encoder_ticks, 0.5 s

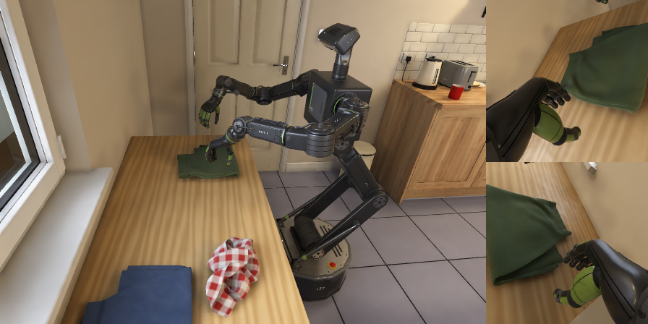R joints 49 42 -32 92 68 -78 -15, 555 -232 926, 2 0 -100, 73 68 2, 51, tips 15 14 124, 21 80 126, 4 80 125, -13 80 122, -28 83 109. L joints 92 47 -98 97 83 -45 11, 548 146 926, 1 -1 -100, -74 67 -2, 51, tips 15 -14 125, 21 -80 125, 4 -80 125, -12 -80 122, -28 -83 109. Torso joints 395. Base. Camera 679 1243 1574, -17 -84 -51, -98 17 5
2607,2529,1679,3094,2820,1162,1882,51,15,14,124,21,80,126,4,80,125,-13,80,122,-28,83,109,3090,2582,932,3150,2995,1531,2173,51,15,-14,125,21,-80,125,4,-80,125,-12,-80,122,-28,-83,109,395,0,0,2048

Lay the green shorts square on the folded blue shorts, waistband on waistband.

2454,2545,1673,3342,2576,1210,2239,57,15,11,124,21,83,125,4,83,125,-13,84,122,-27,86,109,3020,2550,925,3349,2572,1432,2723,57,15,-11,125,21,-83,125,4,-82,125,-12,-84,122,-28,-85,109,395,0,0,2048
